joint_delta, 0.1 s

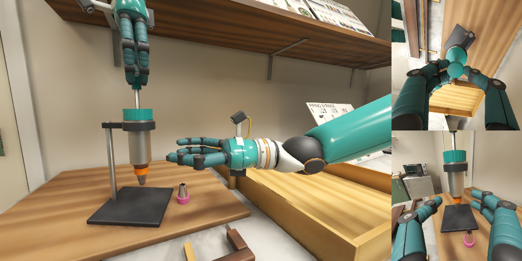R joints 81 66 -97 108 57 33 108, 476 -32 142, 28 96 -1, 96 -28 0, 54, tips 0 -36 146, 12 35 146, -12 35 146. L joints 116 41 -71 72 108 -103 -103, 502 52 290, -2 -3 -100, 96 29 -3, 22, tips 0 19 145, 12 -21 146, -12 -19 146. Torso joints 473. Base. Head -10 8. Camera 199 -16 225, 98 -17 -14, -17 -99 0

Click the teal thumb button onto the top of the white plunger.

R500500500500500500500501t500500499i500500500m500500500 L495501500505498504502485t500484494i500512496m500513496 B500500500 E500500
